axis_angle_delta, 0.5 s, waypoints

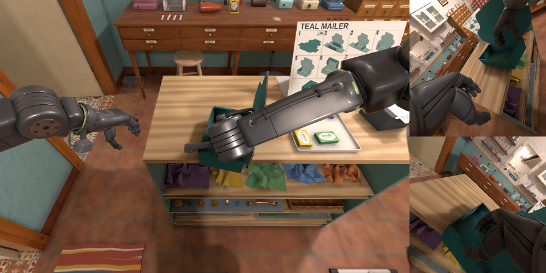R 459 -36 938, 7 0 -100, 100 -2 7, 42, tips 13 12 105, 17 67 105, 3 66 105, -11 67 102, -23 68 92. L 451 204 982, 6 -5 -100, -79 61 -7, 41, tips 12 -12 104, 18 -66 106, 3 -66 105, -11 -67 102, -23 -68 92. Base. Head 0 50. Camera 131 1 1375, 64 0 -77, 0 -100 0

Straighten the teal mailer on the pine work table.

right position: 0.8 1.2 13.7; rotation: -0.09 -0.19 0.98 1.6; gripper: 4.2; thumb: 0.0 0.0 0.0; little: 0.0 -0.1 0.0
left position: 0.2 -1.4 -0.3; gripper: 4.1; thumb: 0.0 0.0 0.0; index: 0.0 0.0 0.0; middle: 0.0 0.0 0.0; ring: 0.0 0.0 0.0; little: 0.0 0.0 0.0
base: 0.0 0.0 0.0
